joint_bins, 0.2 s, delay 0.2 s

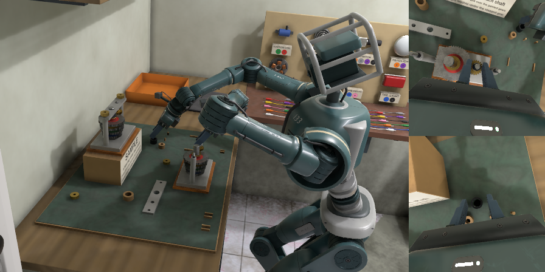R joints 102 23 -115 75 -102 50 54, 665 -122 60, 56 7 -82, 13 -99 1, 44. L joints 114 16 -103 115 -104 84 108, 442 19 138, 56 7 -83, 13 -99 0, 24. Torso joints 285. Base. Camera 134 1255 825, 20 -86 -46, -96 -27 8

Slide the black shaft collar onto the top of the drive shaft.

125 126 127 126 125 126 130 90 134 130 135 125 137 132 122 55 128 128 128 128
